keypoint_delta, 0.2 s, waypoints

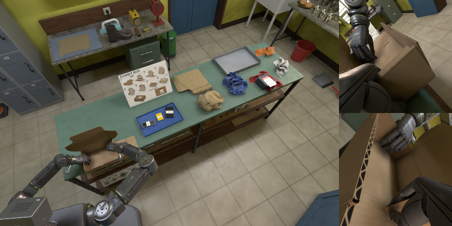R -461 1340 509, -16 94 30, -98 -19 6, 0, tips 10 37 101, 18 45 106, 3 46 105, -10 47 101, -23 49 91. L -631 1342 398, 0 100 0, -91 0 -41, 9, tips 13 -28 103, 18 -50 105, 3 -50 103, -10 -51 101, -23 -48 91. Base. Camera 2177, -1 85 53, 100 1 0

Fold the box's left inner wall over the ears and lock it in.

R500510501501502496501502496t506521489i498482491m501491496r500499500l500499500 L500502501506500503498499500t499498500i500499500m500499501r500499501l499500500 B500500500
